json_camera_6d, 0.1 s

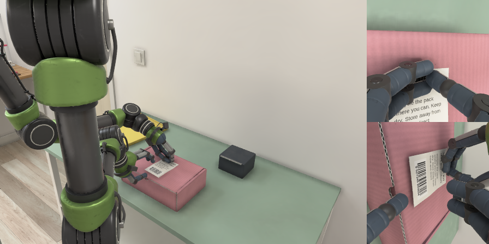R -134 165 1053, 52 21 83, 34 -94 3, 42, tips 0 -30 145, 12 29 146, -12 29 147. L -52 147 1156, 49 79 36, 65 -6 -76, 0, tips 0 7 144, 12 -3 146, -12 -2 143. Base. Camera 1553, 2 -89 -45
{"right": {"position": [-0.134, 0.165, 1.053], "rotation": [-0.788, -0.260, 0.558, 0.335, -0.942, 0.034], "gripper": 0.042, "thumb": [0.000, -0.030, 0.145], "index": [0.012, 0.029, 0.146], "middle": [-0.012, 0.029, 0.147]}, "left": {"position": [-0.052, 0.147, 1.156], "rotation": [0.576, -0.607, 0.547, 0.653, -0.061, -0.755], "gripper": 0.000, "thumb": [0.000, 0.007, 0.144], "index": [0.012, -0.003, 0.146], "middle": [-0.012, -0.002, 0.143]}, "base": [0.000, 0.000, 0.000]}

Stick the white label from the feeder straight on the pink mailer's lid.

{"right": {"position": [-0.120, 0.169, 0.995], "rotation": [-0.826, -0.165, 0.538, 0.244, -0.967, 0.078], "gripper": 0.050, "thumb": [0.000, -0.034, 0.145], "index": [0.012, 0.033, 0.146], "middle": [-0.012, 0.033, 0.146]}, "left": {"position": [-0.076, 0.161, 1.130], "rotation": [0.575, -0.606, 0.550, 0.655, -0.061, -0.753], "gripper": 0.000, "thumb": [0.000, 0.007, 0.143], "index": [0.012, -0.003, 0.146], "middle": [-0.012, -0.009, 0.146]}, "base": [0.000, 0.000, 0.000]}
